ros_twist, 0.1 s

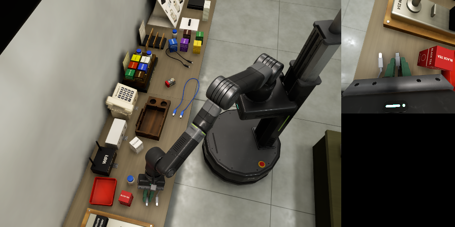R 694 502 19, 27 48 -84, 96 -9 26, 15. Base. Camera 627 832 1253, -6 -52 -85, -99 11 0

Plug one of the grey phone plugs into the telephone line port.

twist: {linear: {x: 0.010, y: -0.002, z: 0.004}, angular: {x: 0.03, y: 0.35, z: 0.00}}
gripper: {position: 0.013}
cmd_vel: {linear: {x: 0.000, y: 0.000}, angular: {z: 0.00}}
